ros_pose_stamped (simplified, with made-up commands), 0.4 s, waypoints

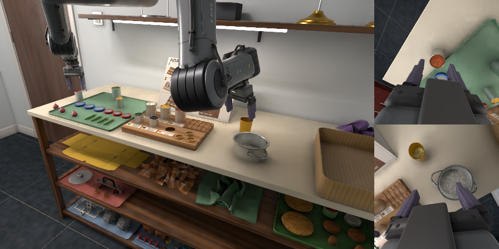R 311 -340 958, 31 -13 -94, -39 -92 0, 94. L 392 639 879, 0 0 -100, 51 -86 0, 60. Base. Camera -514 -497 1289, 82 38 -43, 43 -90 3
right_pose: {position: {x: 0.3114, y: -0.3404, z: 0.9580}, orientation: {x: 0.965, y: -0.196, z: 0.169, w: 0.034}}
right_gripper: {position: 0.0940}
left_pose: {position: {x: 0.3918, y: 0.6391, z: 0.8785}, orientation: {x: 0.965, y: 0.263, z: -0.001, w: 0.001}}
left_gripper: {position: 0.0603}
base: {forward: 0.0000, left: 0.0000, turn_left: 0.000}

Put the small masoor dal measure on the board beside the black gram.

right_pose: {position: {x: 0.3152, y: -0.3374, z: 0.9581}, orientation: {x: 0.965, y: -0.196, z: 0.170, w: 0.033}}
left_pose: {position: {x: 0.3977, y: 0.6411, z: 0.8524}, orientation: {x: 0.965, y: 0.263, z: 0.001, w: 0.000}}
base: {forward: 0.0019, left: 0.0016, turn_left: 0.000}
